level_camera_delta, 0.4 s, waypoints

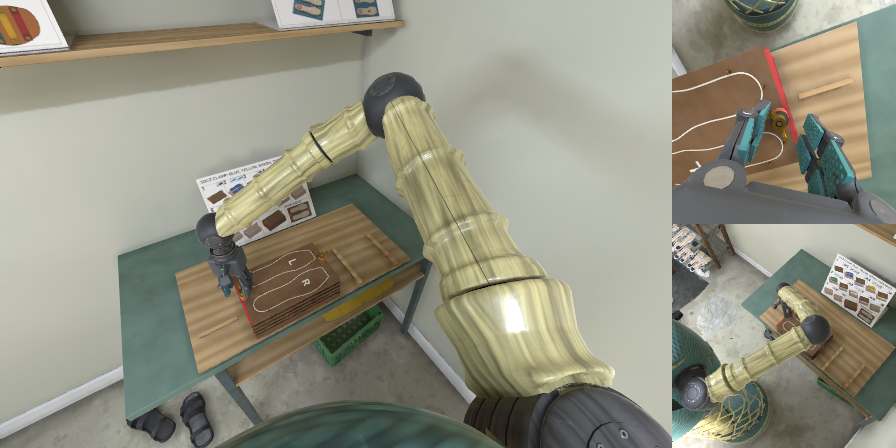R -289 689 478, 0 100 0, -100 0 5, 46. Base. Camera 844, 0 67 74, 100 0 0

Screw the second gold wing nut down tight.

R497501483 B500500500
